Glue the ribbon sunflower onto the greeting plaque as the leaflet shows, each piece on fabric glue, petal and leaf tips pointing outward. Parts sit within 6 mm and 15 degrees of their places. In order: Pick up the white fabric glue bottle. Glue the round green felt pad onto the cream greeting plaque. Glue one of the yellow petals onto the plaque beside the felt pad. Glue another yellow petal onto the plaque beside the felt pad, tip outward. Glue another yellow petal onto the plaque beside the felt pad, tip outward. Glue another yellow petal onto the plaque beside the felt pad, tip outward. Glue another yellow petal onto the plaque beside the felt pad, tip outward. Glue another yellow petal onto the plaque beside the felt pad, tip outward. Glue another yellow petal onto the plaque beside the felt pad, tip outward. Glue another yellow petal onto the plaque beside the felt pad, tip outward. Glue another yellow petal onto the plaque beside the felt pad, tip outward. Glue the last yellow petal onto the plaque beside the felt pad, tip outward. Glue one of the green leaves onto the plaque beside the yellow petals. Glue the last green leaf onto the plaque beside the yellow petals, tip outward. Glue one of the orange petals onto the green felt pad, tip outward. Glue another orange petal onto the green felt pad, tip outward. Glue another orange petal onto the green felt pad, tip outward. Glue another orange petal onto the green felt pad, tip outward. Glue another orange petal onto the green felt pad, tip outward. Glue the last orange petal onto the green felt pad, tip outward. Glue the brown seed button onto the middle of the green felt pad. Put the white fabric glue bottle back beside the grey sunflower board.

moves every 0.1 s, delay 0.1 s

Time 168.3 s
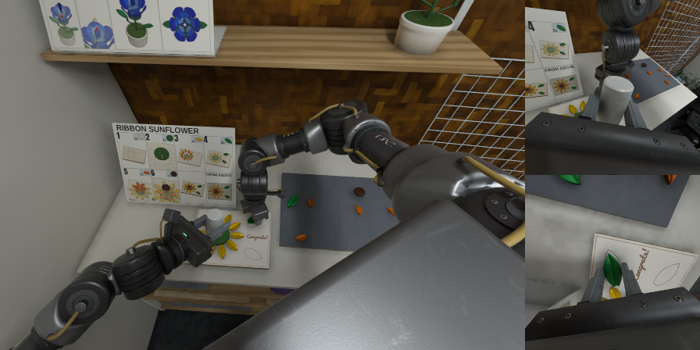C552 R496687348501600501536500407031e549590354 L475638322556542571579500438037e390627231 E471551

R499511500
R500506500
R500502500500500501510
R500502500500500500505
hold
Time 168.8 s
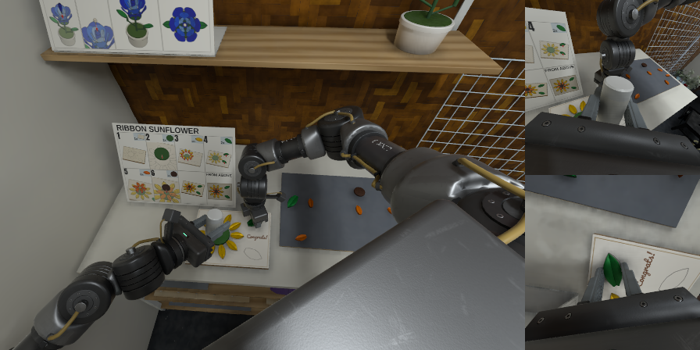C552 R495692348501600501536500407031e548592353 L475638322556542571579500438037e390627231 E471551

R500502500500500500500
R500500500
hold
R500498500
R500489500
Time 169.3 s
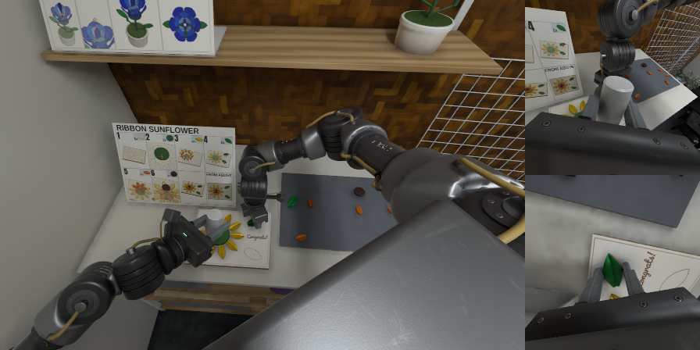C552 R496692348500600500536500407035e548593353 L475638322556542571579500438037e390627231 E471551

R502478501500499500500
R510469504500493500500
R522468509500487500513 L501501500
R534477515500483500500 L506509501e504503499
R542491520499482500500 L513520503
